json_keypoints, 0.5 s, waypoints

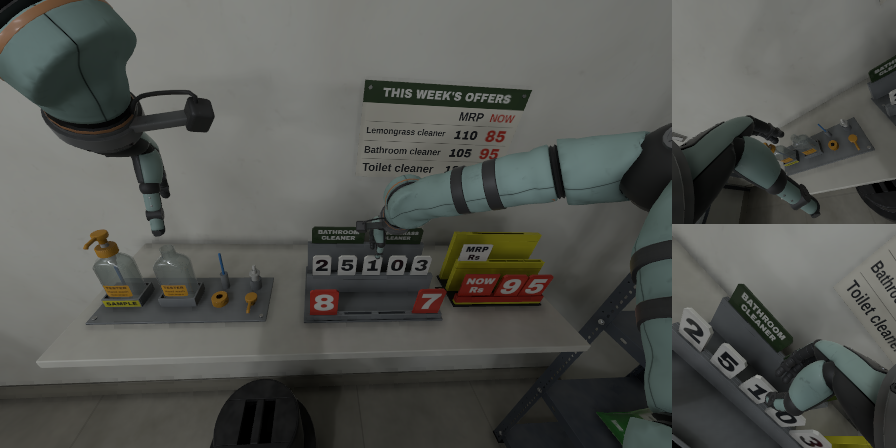R 525 -376 136, 0 0 -100, 91 -41 0, 22, tips 12 22 104, 18 57 106, 4 56 105. L 498 9 338, 0 0 -100, -100 0 0, 81, tips 13 10 103, 18 -89 104, 3 -90 105. Base. Camera 142 -44 507, 74 -42 -53, -46 -88 6
{"right": {"points": [525.3, -376.4, 255.8, 505.9, -367.6, 135.8, 544.4, -384.8, 135.8], "thumb": [12.5, 21.9, 104.1], "index": [18.1, 56.7, 105.5], "middle": [3.7, 56.5, 104.9]}, "left": {"points": [498.5, 9.0, 457.9, 447.9, 9.2, 338.0, 548.5, 9.1, 337.8], "thumb": [12.7, 10.3, 103.3], "index": [17.8, -89.0, 104.3], "middle": [3.4, -89.5, 105.2]}, "base": [0.0, 0.0, 0.000]}

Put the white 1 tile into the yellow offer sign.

{"right": {"points": [525.4, -375.9, 228.5, 511.1, -369.2, 108.5, 539.7, -382.0, 108.4], "thumb": [13.0, 27.4, 103.7], "index": [17.7, 49.6, 105.2], "middle": [3.7, 52.5, 104.9]}, "left": {"points": [498.4, 8.8, 458.0, 447.8, 9.1, 338.1, 548.4, 9.1, 337.9]}, "base": [-0.1, 0.0, 0.000]}
